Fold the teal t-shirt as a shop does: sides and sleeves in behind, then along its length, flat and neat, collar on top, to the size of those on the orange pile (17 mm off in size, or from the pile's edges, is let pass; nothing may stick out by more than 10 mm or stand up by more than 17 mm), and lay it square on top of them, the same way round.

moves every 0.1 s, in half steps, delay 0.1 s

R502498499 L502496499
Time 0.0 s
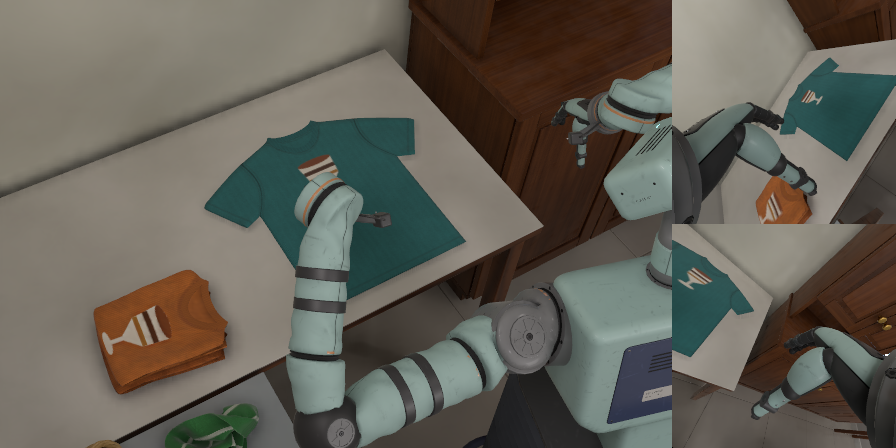C553 R600754487500600500477500597081t513490603i518589604m503590605e677705488 L495752439500600500523500403081t513510603i518411604m503410605e498750357

L504498499
L507500504500502500500
L511506512501504498500e492506512
L516512522502506494500e487514521
L522516532502510494500e485512529
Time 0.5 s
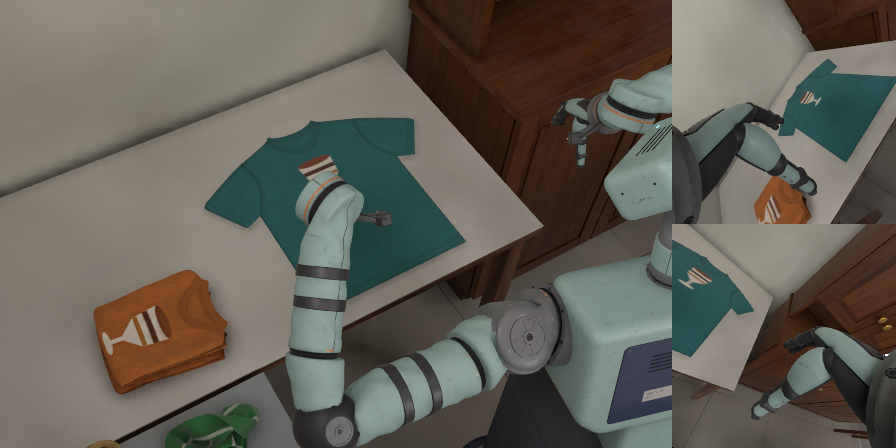C553 R600754487500600500477500597081t513490603i518589604m503590605e677705488 L496753442501600500521500402081t513510603i518411604m503410605e496752359

L528520540500514494500e481516536
L536522546500516492500e480512546
L545522551500516492500e479514550
L555522554500518494500e479510556
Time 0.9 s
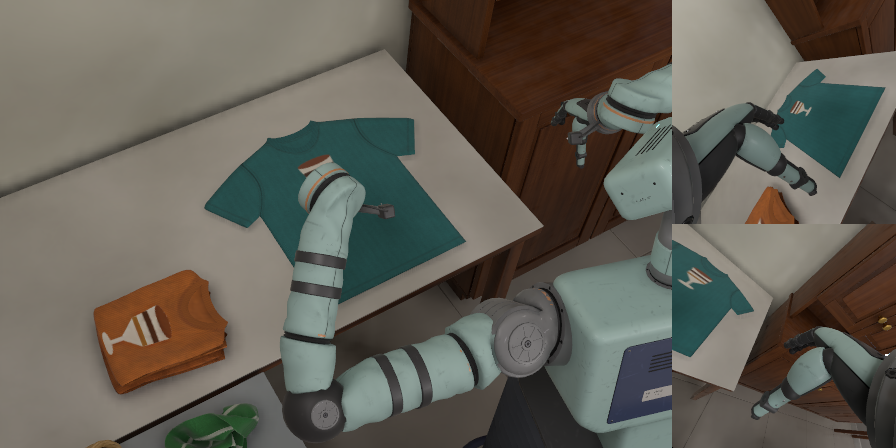C553 R600754487500600500477500597081t513490603i518589604m503590605e677705488 L503759451507600499510499401081t513510603i518411604m503410605e492754369

L560522556499520496500e481502563
L565522555499522498500e483496564
L567520554498520499500e486488567
L565516547499518504500e490478560
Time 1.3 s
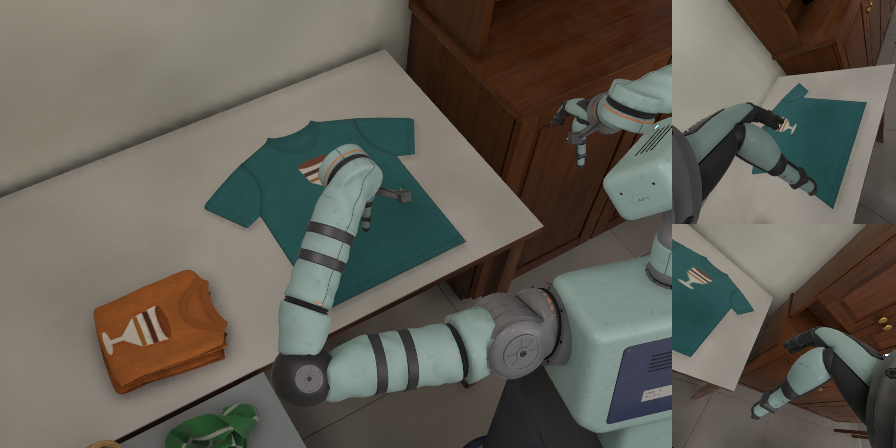C553 R600754487500600500477500597081t513490603i518589604m503590605e677705488 L516764464509599496495497400081t513510603i518411604m503410605e488753382

L563516542498518506500e493474557
L556514536498514508500e498466554
L546512528497510510500e502460542
L535510521497506510500e505458533
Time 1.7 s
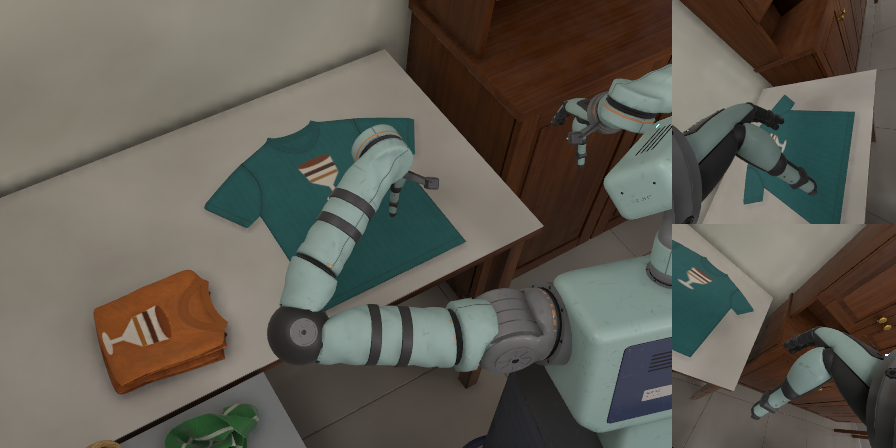C553 R600754487500600500477500597081t513490603i518589604m503590605e677705488 L529769474502600492483492402081t513510603i518411604m503410605e488745394

L523506515499502510500e508456521
L512504510501500511500e510454507
L501502504502496509500e511458497
L490498499502492507500
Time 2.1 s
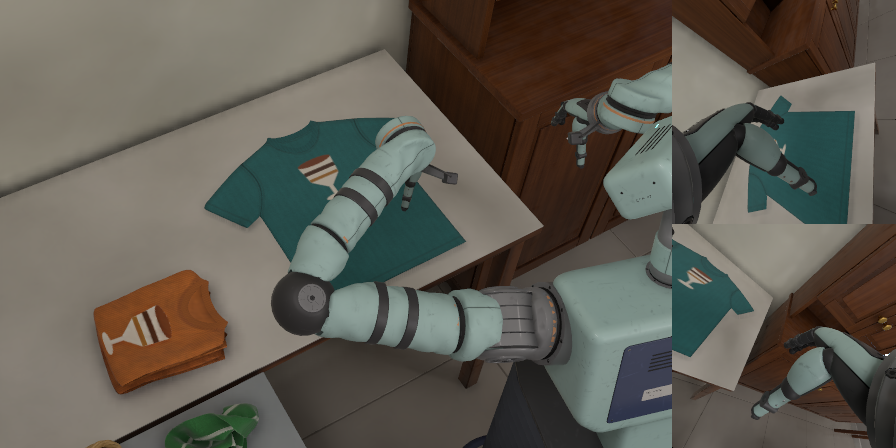C553 R600754487500600500477500597081t513490603i518589604m503590605e677705488 L532771477495599491483490402081t513510603i518411604m503410605e491734396

L483498495503488505500
L480498492505486504500e512472474
L478494489506488502500e508484473
L477494487505488497500e507494471
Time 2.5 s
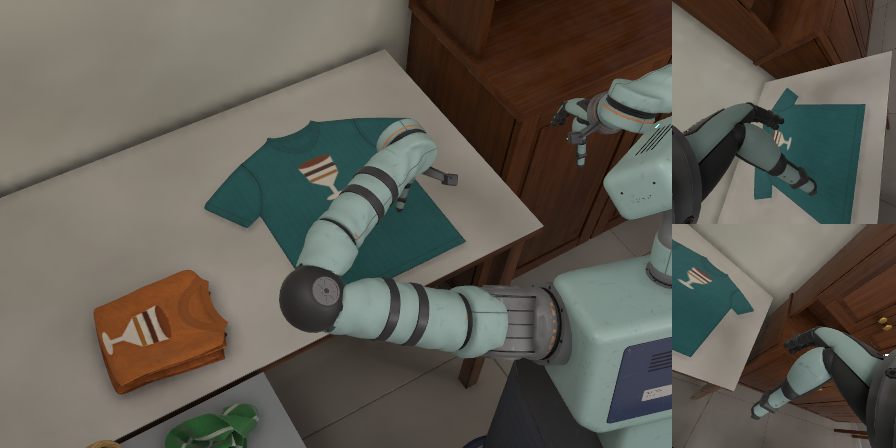C553 R600754487500600500477500597081t513490603i518589604m503590605e677705488 L528771476492599494492493401081t513510603i518411604m503410605e493728390

L479496487506486495500e506498473
R502496499 L483496488506488495500e505502476
L486496490506490495500e504504480
L490498491506492495500e503506484
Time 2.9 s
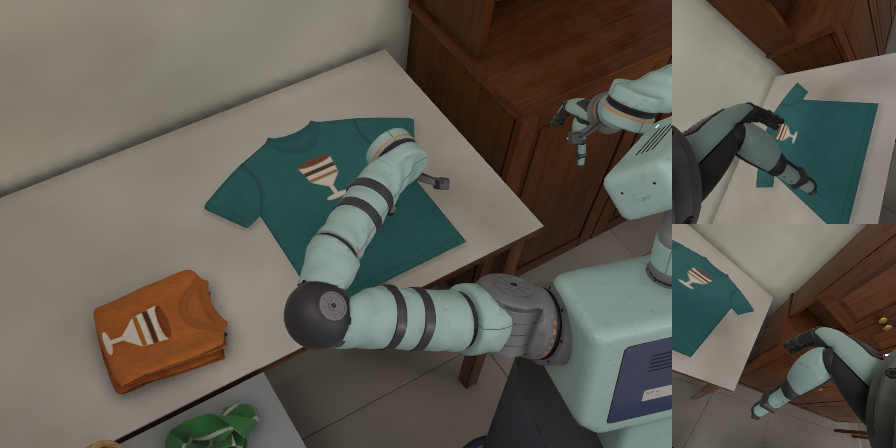C553 R600754487500600500477501597081t513490603i518589604m503590605e677705488 L523771474497600498502498400081t513510603i518411604m503410605e495728383

L492498491504494495500e500508487
L496498493503496497500e500506492
L497498495501496498500e499504498
hold
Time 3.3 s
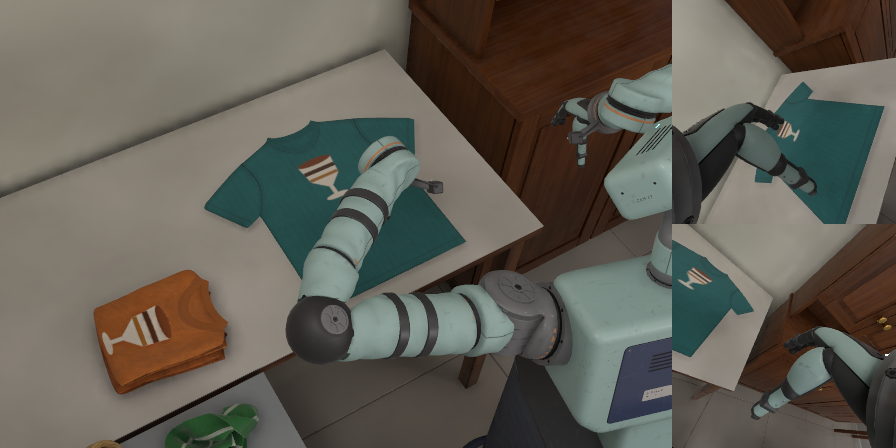C553 R600754487500600500477500597081t513490603i518589604m503590605e677705488 L521771472500600500506500400081t513510603i518411604m503410605e495729380

L502496499500500500500
hold
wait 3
L502494499
L505492497
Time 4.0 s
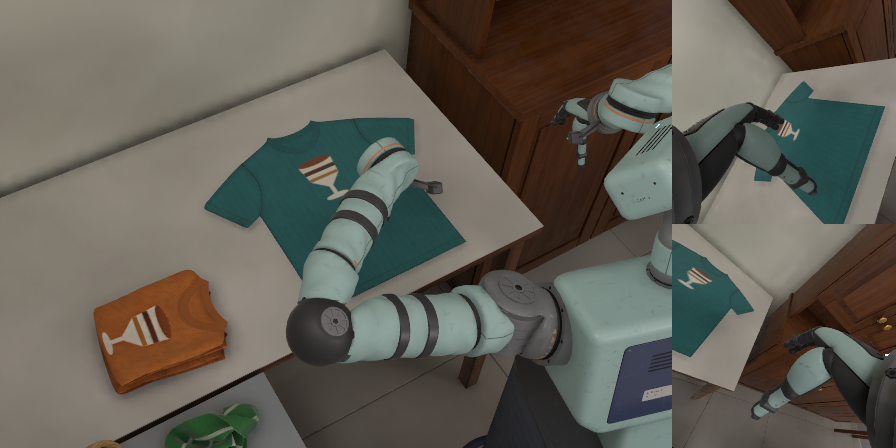C553 R600754487500600500477500597081t513490603i518589604m503590605e677705488 L521771472500600500506500400081t513510603i518411604m503410605e495729380

hold
hold
hold
B501501502
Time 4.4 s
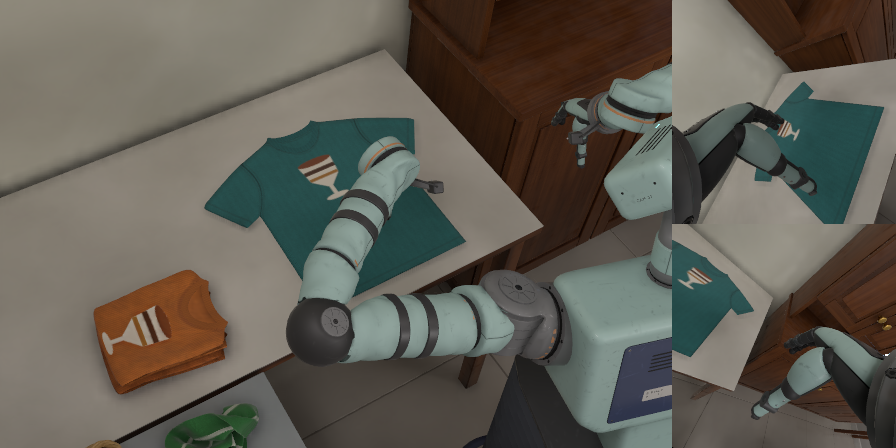C553 R600754487500600500477500597081t513490603i518589604m503590605e677705488 L521770472500600500506500400081t513510603i518411604m503410605e495729380

B504504510
B509510522
B514516535
B518521546
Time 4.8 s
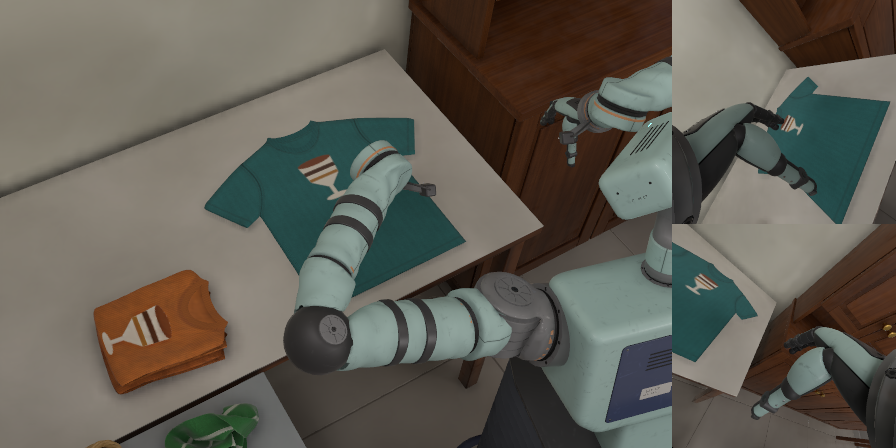C553 R590754488500600500471500596081t513490603i518589604m503590605e665705494 L513770468500600500512500401081t513510603i518411604m503410605e491729375

B522526556
B525530564
B527533569
B528534573
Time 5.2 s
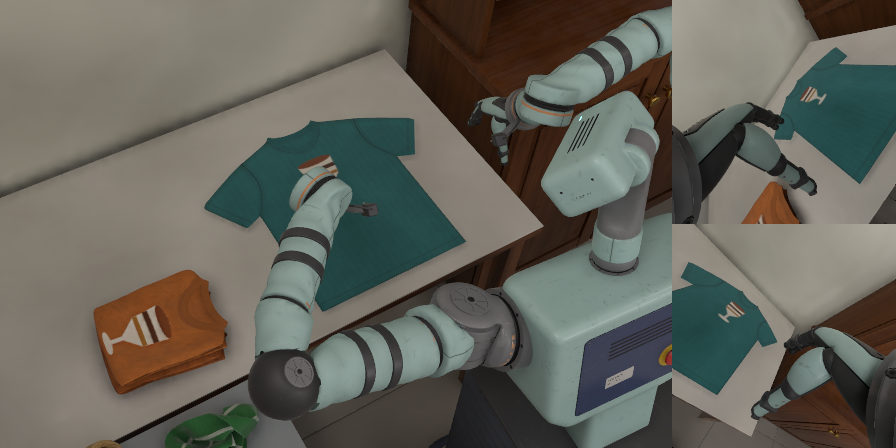C553 R551754486500600500451501587081t513490603i518589604m503590605e630705506 L479770449500600500533500406081t513510603i518411604m503410605e481729356

B528534574
B527534572
B526532568
B524529562
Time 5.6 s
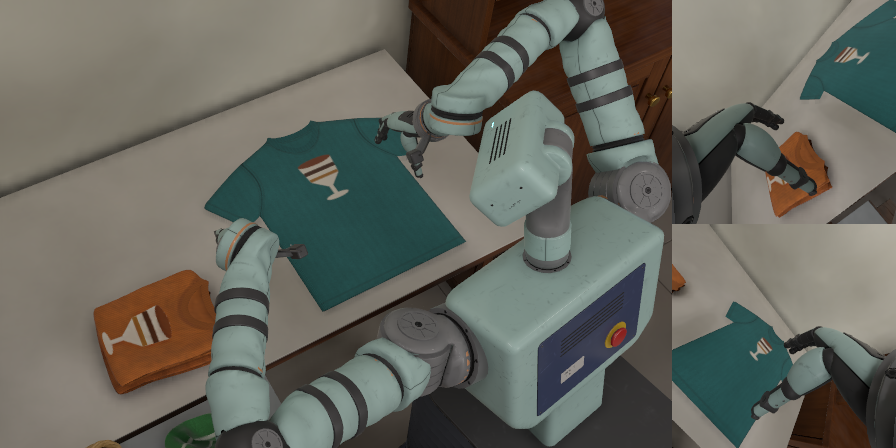C553 R518754476501600500435501576081t513490603i518589604m503590605e586705511 L455771426500600500551500414081t513510603i518411604m503410605e475729332

B521525555
B517520544
B513515532
B508509520
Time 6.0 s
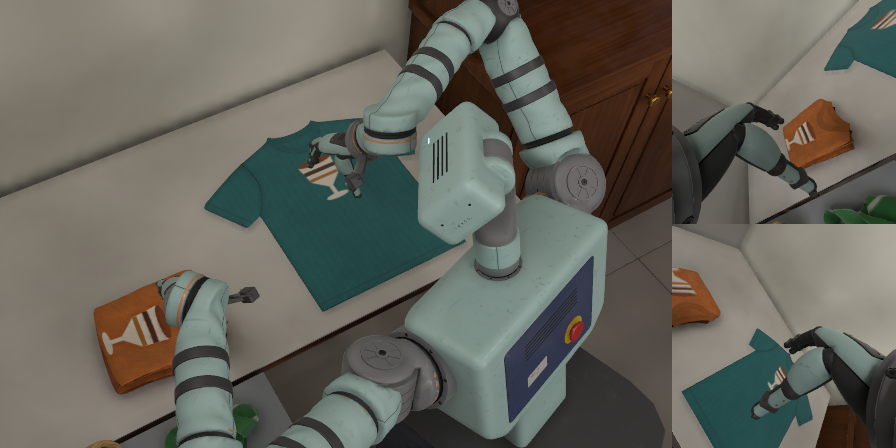C553 R496754465501600500425501566081t513490603i518589604m503590605e559705510 L441771407500600500562500422081t513510603i518411604m503410605e473729317

hold
hold
hold
hold
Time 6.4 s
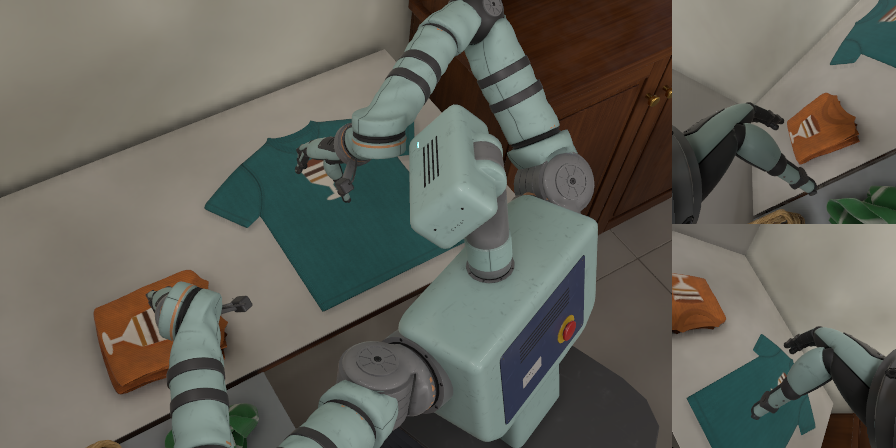C553 R496754464500600500424500565081t513490603i518589604m503590605e556705510 L441770406500600500564500423081t513510603i518411604m503410605e473729315

hold
hold
hold
hold
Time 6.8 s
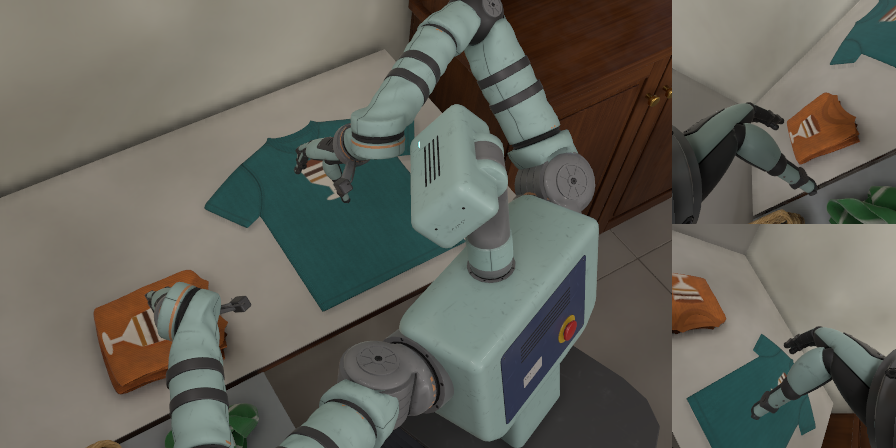C553 R494754464501600500424501565081t513490603i518589604m503590605e556705510 L440771405500600500564500423081t513510603i518411604m503410605e473729316

hold
hold
hold
R502500499498498499500
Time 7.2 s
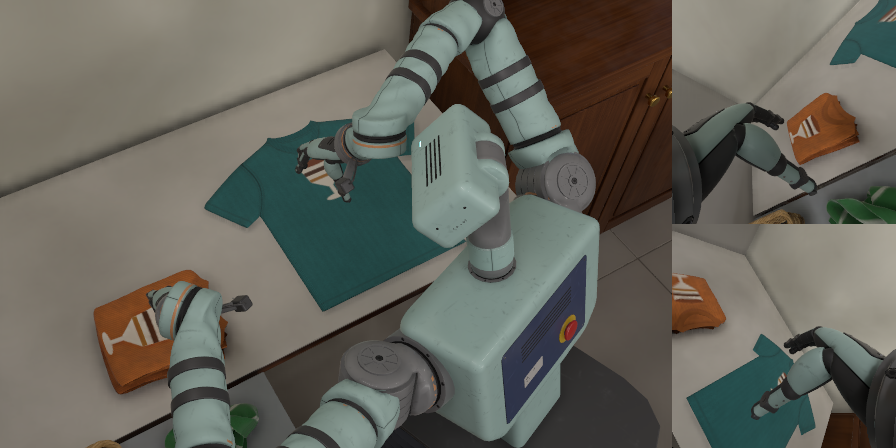C553 R495754464500600500424500565081t513490603i518589604m503590605e556705510 L440770405500600500564500423081t513510603i518411604m503410605e473729316

R504504493494496498500
R504510487489492495500e498508506
R504514478483488493500e500508508
R507518469475486493500e498514512
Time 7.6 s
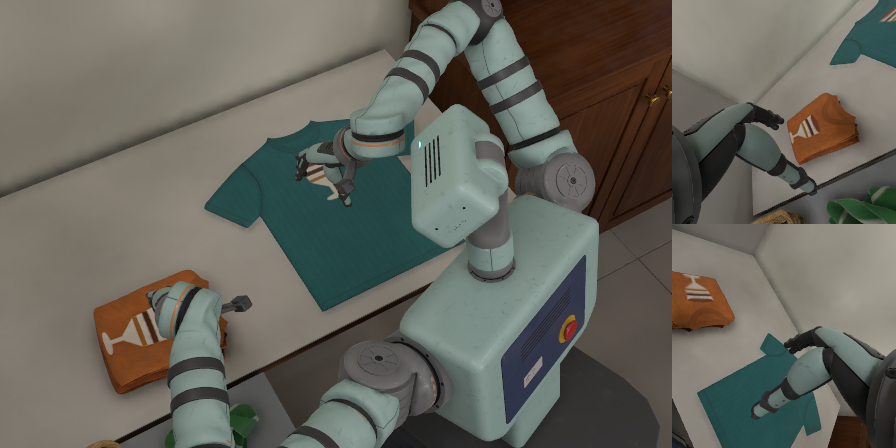C553 R495757460505599490420510559081t513490603i518589604m503590605e556707511 L440770405500600500564500423081t513510603i518411604m503410605e473729316

R508520459467484490500e497520516
R511520451460480488500e496528520
R513514443451480489500e497532522
R514506433442482491500e501530523
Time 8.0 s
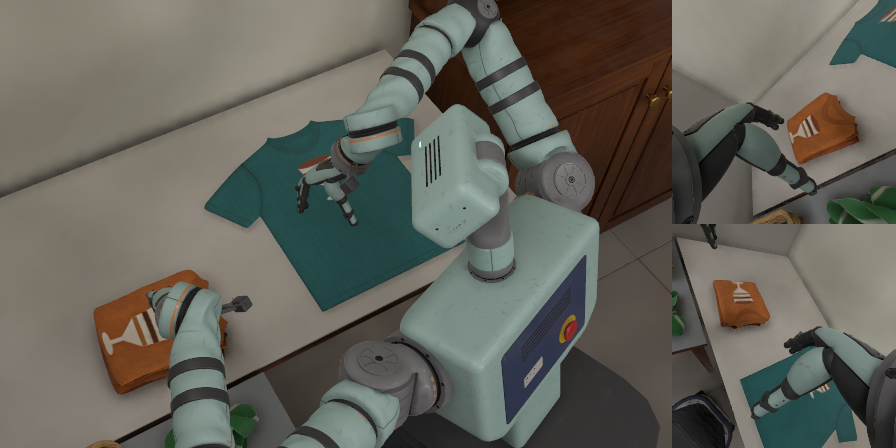C553 R497761449515592465415530543081t513490603i518589604m503590605e555712515 L440770405500600500564500423081t513510603i518411604m503410605e473729316

R514492425434484491500e501534525
R513474422425490492500e501538525
R505454426416498494500e504542528
R495434440408506493500e507546531
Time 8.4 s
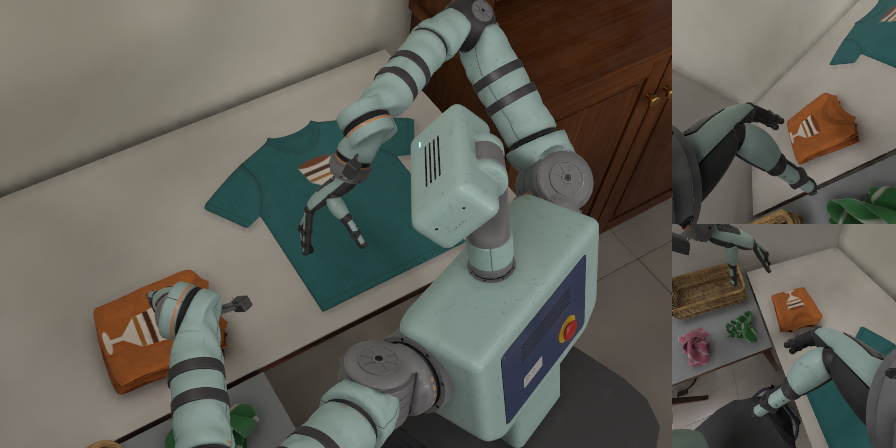C553 R499755431524560423415551513081t513490603i518589604m503590605e556718520 L440770405500600500564500423081t513510603i518411604m503410605e473729316

R481414459402514493500e507552531
R463400485399526495500e507554531
R444398521400540493500e508556528
R426404559401552489500e514556529
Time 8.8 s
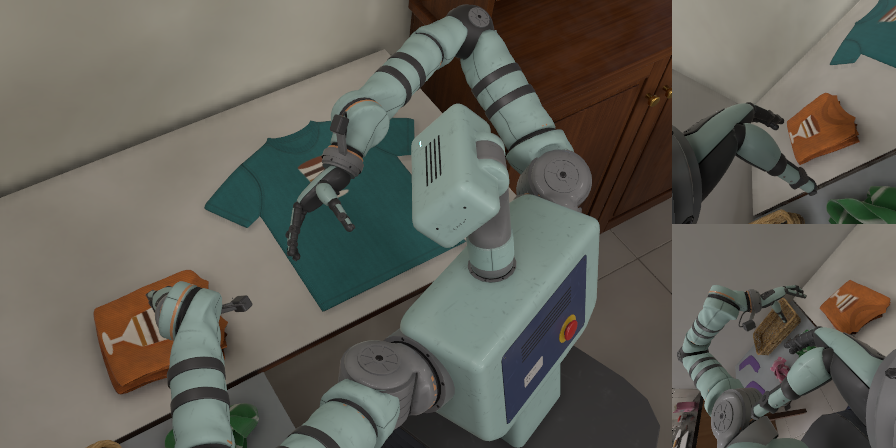C553 R488730428502482402417555488081t513490603i518589604m503590605e558728526 L440770405500600500564500423081t513510603i518411604m503410605e473729316

R414420599403562483500e515560527
R408450639403572475500
R409486677403580462500e520558523
R423520700396580450500e523552520
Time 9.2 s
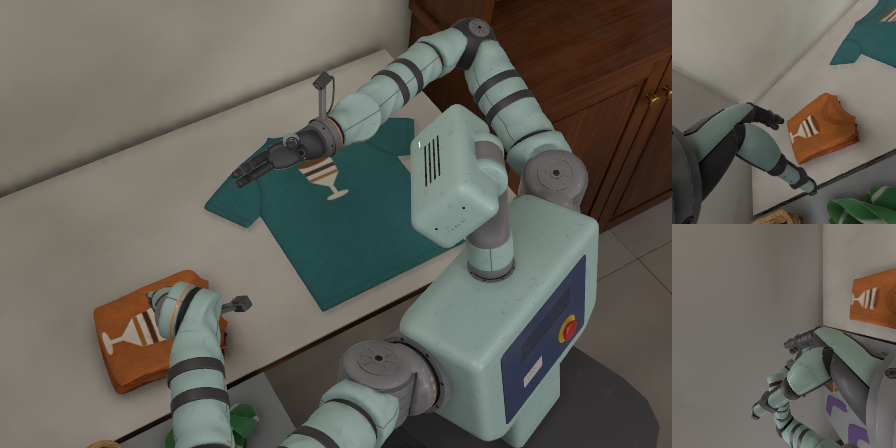C553 R468720457454434441423563490081t513490603i518589604m503590605e562740531 L440770405500600500564500423081t513510603i518411604m503410605e474729316

R449554706384574440500e526550518
R478580698368568437500
R506596675356562444500
R528598642353556456500
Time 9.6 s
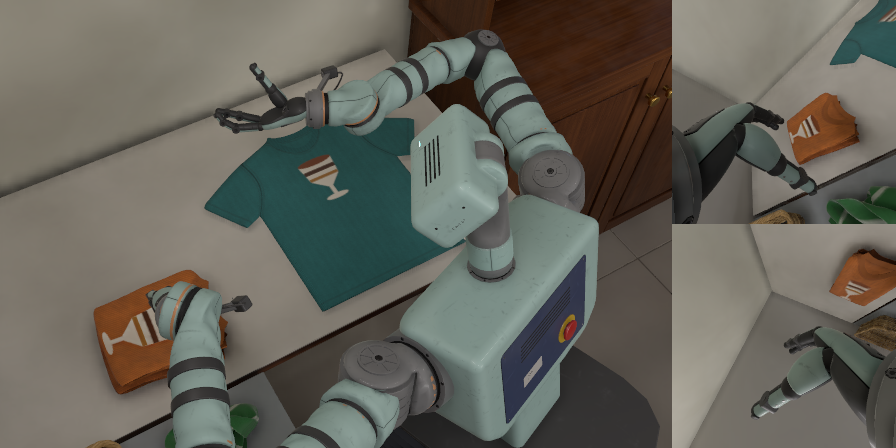C553 R461741507419464547442564450081t513490603i518589604m503590605e569750535 L440770405500600500564500423081t513510603i518411604m503410605e474729315

R543594607358554466500
R550584576368554473500
R554574550380552476500e522524504
R557564532392552478500e520524504
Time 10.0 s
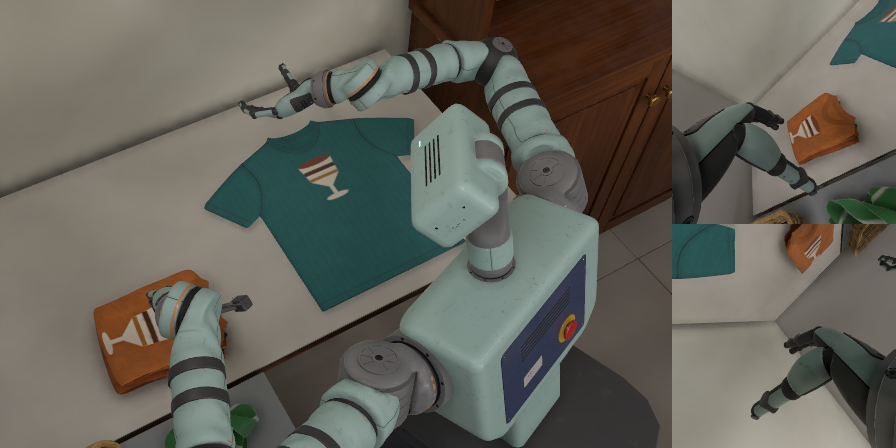C553 R473762523446543572426517435081t513490603i518589604m503590605e576755537 L440770406500600500564500423081t513510603i518411604m503410605e474729315

R556554517404550479500e520518504
R553542505414546480500e518516503
R549530498424542483500e518514501
R543522494436536485500e516512501
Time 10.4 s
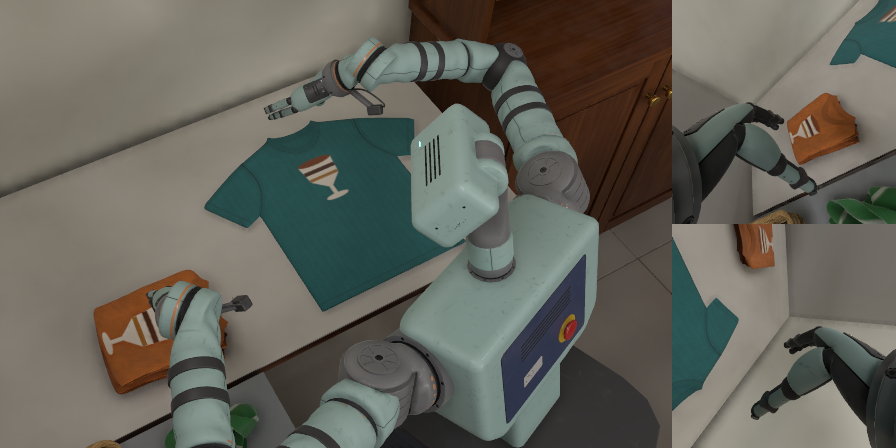C553 R484772523473584548410495457081t513490603i518589604m503590605e581759537 L440770406500600500564500423081t513510603i518411604m503410605e474729315

R538516493446530486500e512510502
R531512493458526487500e508508500
R525506495468520488500e506506500
R518500495477514493500e502504501
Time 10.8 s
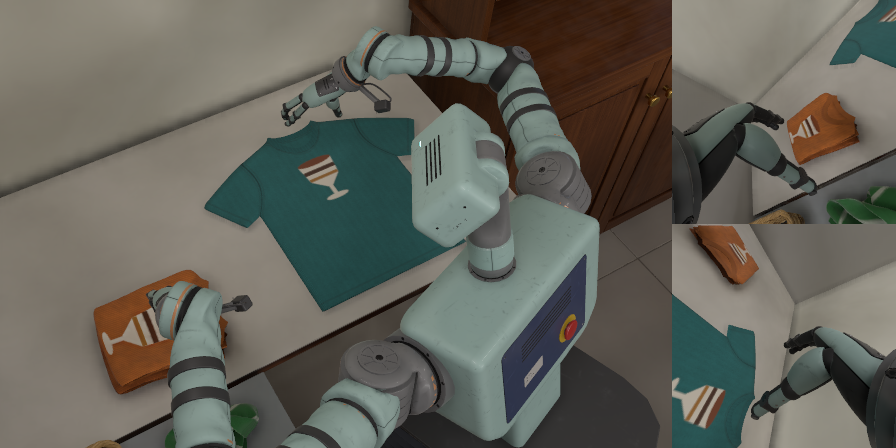C553 R491775521489597520403493478081t513490603i518589604m503590605e584760538 L440770406500600500564500423081t513510603i518411604m503410605e474729315

R512500495487508496500e500504500
hold
hold
hold
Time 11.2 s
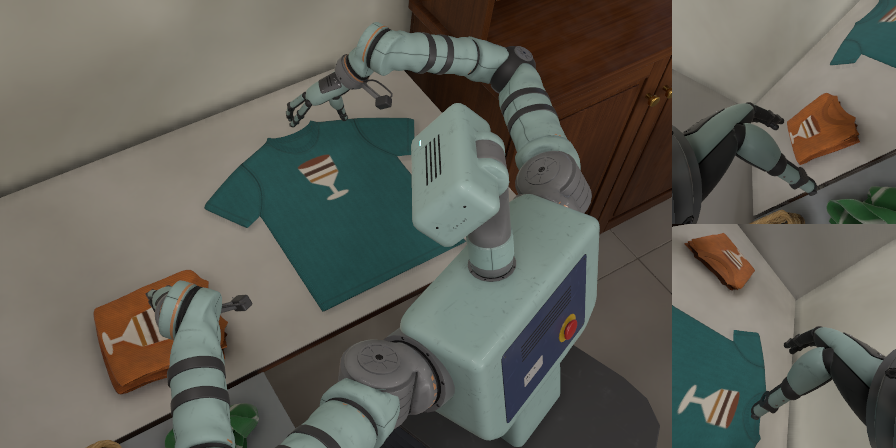C553 R492776520491599515402494482081t513490603i518589604m503590605e584760538 L440770406500600500564500423081t513510603i518411604m503410605e473729315

hold
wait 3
R504494499
hold
hold
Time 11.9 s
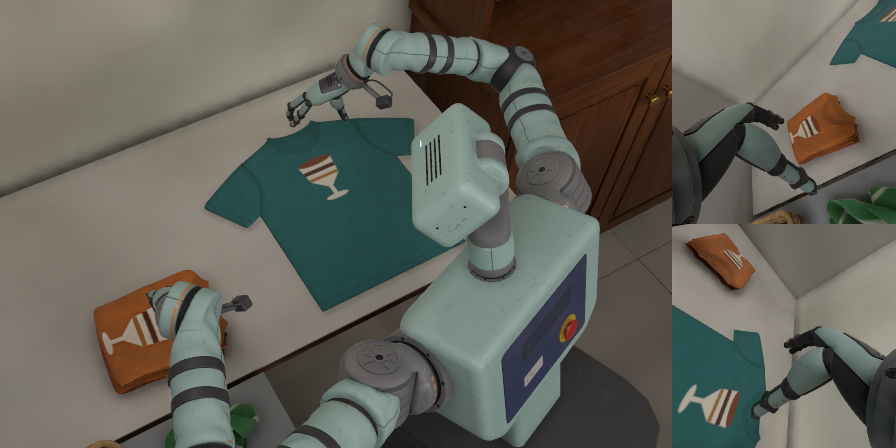C553 R492775521491599515402494482081t513490603i518589604m503590605e584760538 L440770406500600500564500423081t513510603i518411604m503410605e473729315

hold
R500498500 L505498504500502500500
R498500501t500501500 L512500508500506500500t500499500i500501500
R494504505i500499500m500499500 L519504514500512500500m500501500
R492506506502498501500t500499500i500499500m500499500 L525506520500516500500t500501500i500501500m500501500
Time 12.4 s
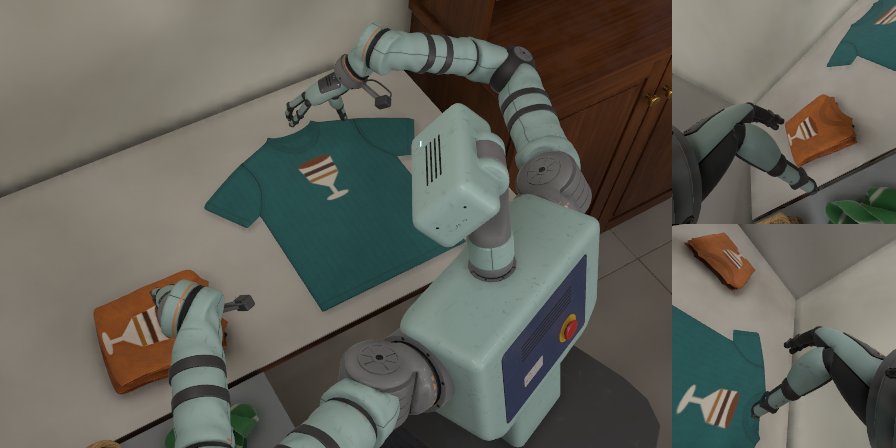C553 R491776521491599515402494482081t513491603i518589604m503589605e584761538 L442771407500600500560500420081t513509603i518412604m503411605e472729316

R489510509502496501500t500501500m500498500 L533508529500520500500t500499500
R484512510i500499501m500498500 L540510535500524500500i500501501m500502500
R482512511502498501500t500502501 L543512538502528501500t500498501
R481514513502496501500t500502501i500498501m500498500 L548514542502530501500t500498501i500502501m500503500
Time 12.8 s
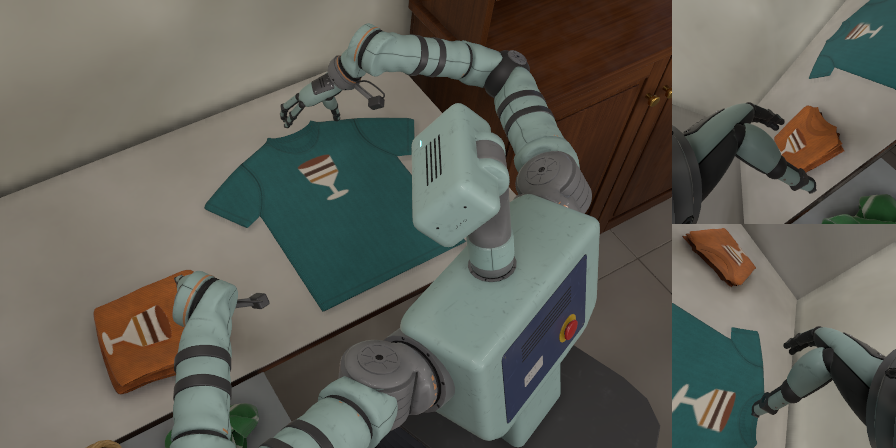C553 R487780524491598516402494479081t513491604i518587605m503587605e581763537 L451774416500600500542500409081t513509604i518413605m503413605e467730320

R479516513502494501500 L552516543500532500500
R479518515t500503500i500497500m500497500 L553518545501534498500t500497500i500503500m500503500
R478518516502496501500t500507501i500497501m500499500 L555518548501536498500t500493502i500503501m500501501
R477518514502496501500t500502500i500499500m500498500 L556518548500538500500t500498500i500500499m500502500
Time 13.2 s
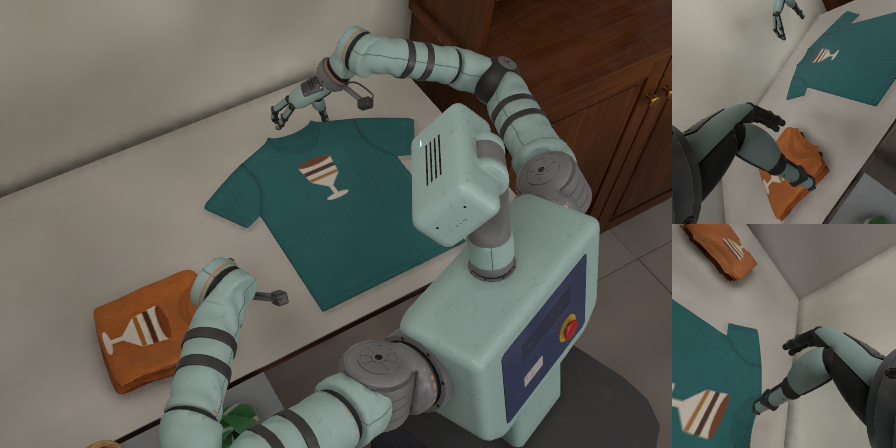C553 R483784527491598516403495476076t513496605i518584606m503585605e577767536 L461778425500600499520499402077t513505605i518416606m504415605e458732329

R479520515502496501500t500504501i500497500m500498500 L555520546502536501500t500496501i500502501m500502500
R479520515502496501500t500510501i500492501m500495500 L553522545502534499500t500488502i500509502m500505500
R479520515502496501500t499500500i500501499m500498500 L552520543501534498500t500499499i500500499m500502500e460520565
R481520513502496501500t500498499i500505498m500498500 L549520538500534500500t500502499m500502500e465520562
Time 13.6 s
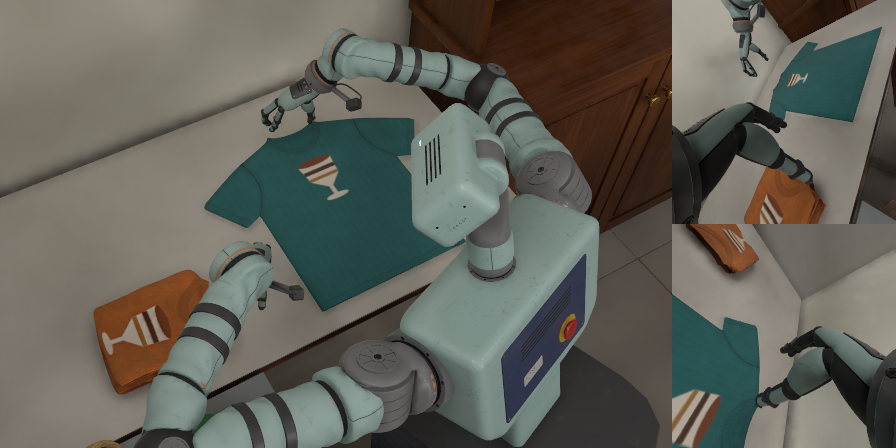C553 R476790531490598517404495473066t513501605i517577608m504581605e572770535 L474784436500600500489500401066t513498606i518421607m504419606e448737342

R484520512502496501500 L544520534502530501500i500498498e470524558
R484518510502496501500t500499499i500505498m500498500 L541520529502528501500t500496501i500503501m500504500e477522556
R487518509502496501500i500504498m500499500 L538522526500526500500t500501499i500501500m500501500
R487518509502496501500t500501500m500498500 L535522523500524500500t500495500i500504500m500502500
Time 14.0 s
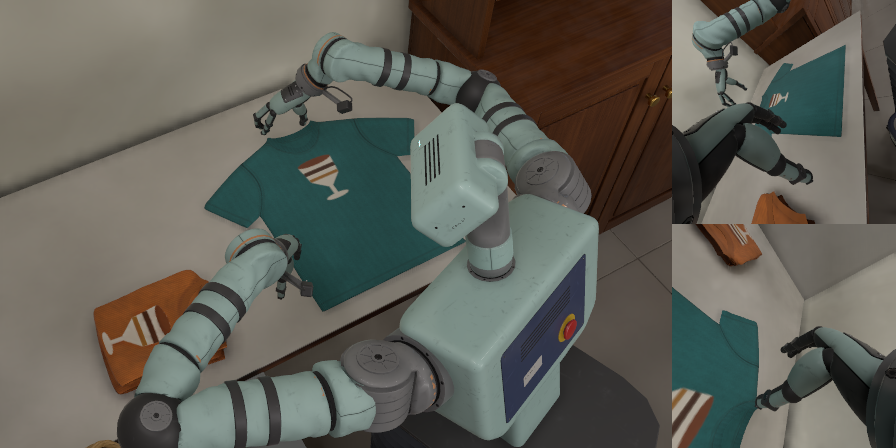C553 R473794533490598518405495470068t513499604i517579607m504580605e569773533 L481789442500600500471500404066t513499606i518421606m504421605e442741354

R486522511502498501500t500509501i500502500m500497500 L535524523500524500500t500483500i500512500m500505500
R486524511502498501500t500502500i501506498m500498500 L535528523501526498500t500500499i500500499m500501499
R488526511502496501500i501503498 L535532523501528498500t500497500i500501500m500502500
R487528509502496501500t500499500i500501499m500499500 L535534521502528501500t500508499i500496499m500499500
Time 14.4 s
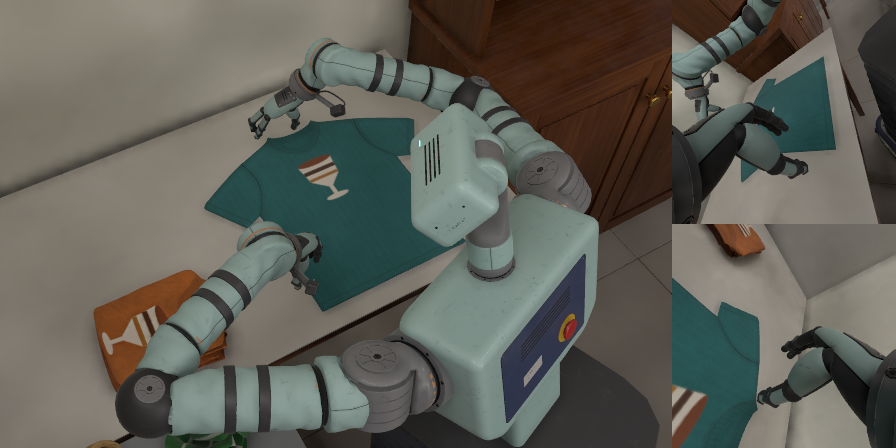C553 R469801536489598518406496467066t513502605i518582606m504578605e566776531 L490797448500600500450500414057t513494605i518425606m504424605e439748365

R486528511502498501500i500497500 L535534521502526501500
R486528511502498501500t500501500i500496500m500498500 L535534521500526500500t500503499m500501500
R489530509502496501500i500496500 L535536521500526500500m500501500
R489530509502496501500t500502500i500497500m500498500 L534536521500524500500t500499500i500501500m500502500
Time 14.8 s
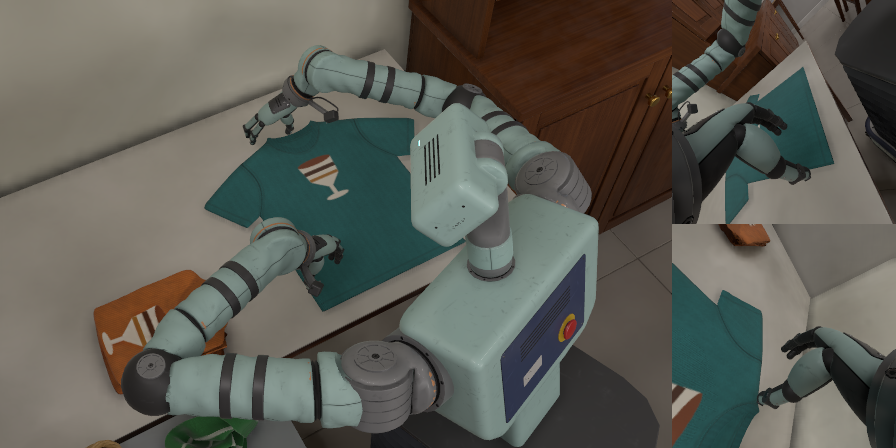C553 R466807539489597519406496465062t513502605i518578606m504576605e563779529 L496804453500600500435500424061t513497604i518424605m504424605e439756377

R489528509502496501500t500501500i500501500m500499500 L530534517500524500500m500501500
R489526507t500509500i500495500m500496500 L528532517502524501500
R489524507502498501500t500501500i500499500m500498500 L528532517502522501500t500495500i500504500m500501500
R490522505t500500499i500497500 L527530514500520500500t500498500i500502500m500502500
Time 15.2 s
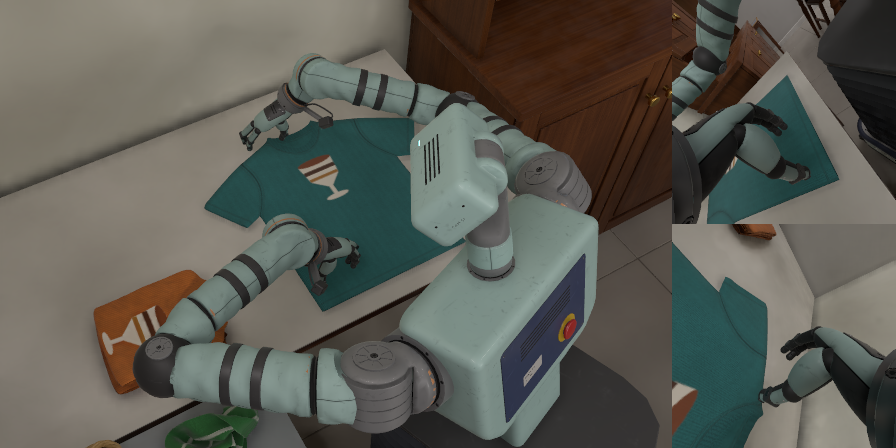C553 R464814541488597520407496463054t513507605i518575606m504573605e560781527 L503812457500600500422500437058t513496605i518425605m504425605e440763386

R492520506502498501500t500498500i500498500 L524526511500518500500t500494500i500505500m500503500
R494518505i500499500 L520522510502516501500t499500500i500501500m499500500
R495514503502498501500i500499500 L516518509502512501500i500499500m500501500
R495510503 L513514506500510500500t500502500i500498500
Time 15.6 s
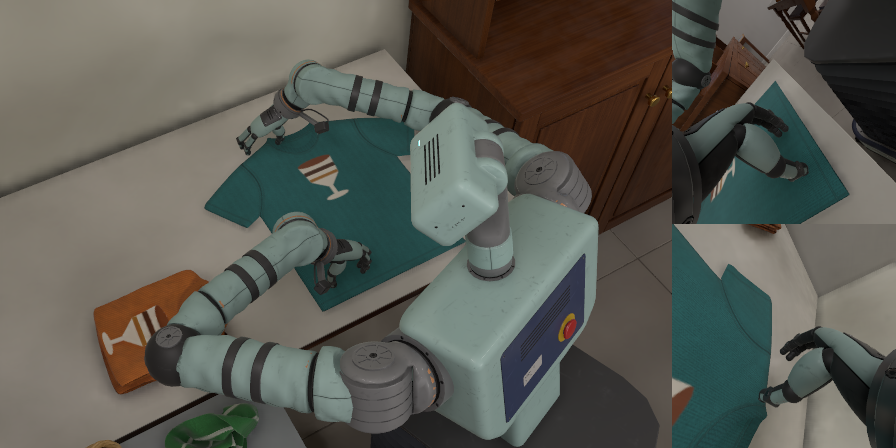C553 R462819542488597521408497461056t513505605i518574606m504573605e558783525 L507818460500600500415500447053t513493605i518428605m503427605e442768392

R498506501 L511510503
Ri500499500 L508506502500504500500
R502498499
hold
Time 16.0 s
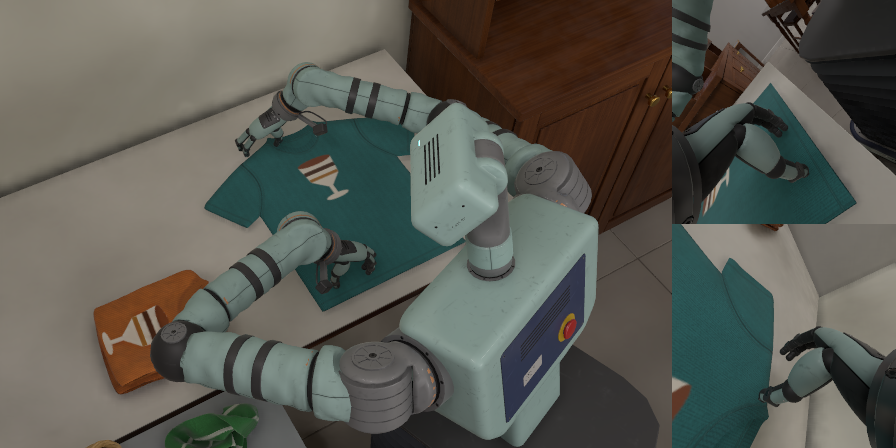C553 R461820543488597521408497461055t513505605i518573606m504573605e557783525 L508820461500600500413500450054t513494605i518427605m504427605e443770394

Lm500499500
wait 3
R501496496 L501498498
L499498496
hold
hold
